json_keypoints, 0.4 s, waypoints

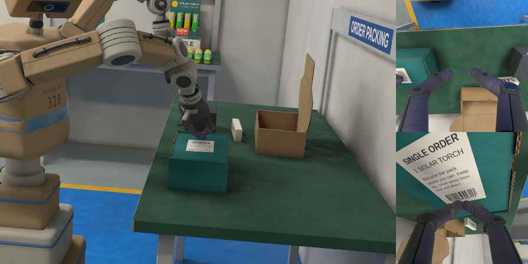R 512 36 888, 23 51 -83, -91 42 0, 0, tips 0 -5 145, 0 7 146. L 391 271 1006, 21 -1 -98, 0 100 0, 26, tips 0 22 146, 0 -21 147. Base. Camera 533 -1648 1347, -2 97 -26, 100 4 8
{"right": {"points": [484.2, -24.8, 988.0, 521.3, 31.8, 888.4, 503.2, 40.3, 888.5], "thumb": [0.0, -5.3, 145.2], "index": [0.0, 6.7, 146.3]}, "left": {"points": [366.3, 271.9, 1123.7, 391.1, 294.4, 1006.1, 391.0, 248.1, 1006.3], "thumb": [0.0, 22.0, 145.7], "index": [0.0, -20.9, 146.5]}, "base": [0.0, 0.0, 0.000]}

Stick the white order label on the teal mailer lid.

{"right": {"points": [462.6, -69.5, 1044.5, 513.3, -33.8, 938.8, 472.1, -6.3, 940.0], "thumb": [0.0, -23.5, 146.0], "index": [0.0, 22.7, 146.3]}, "left": {"points": [364.7, 271.7, 1124.2, 389.8, 296.0, 1006.7, 389.6, 246.4, 1007.0], "thumb": [0.0, 23.6, 145.6], "index": [0.0, -23.0, 146.5]}}
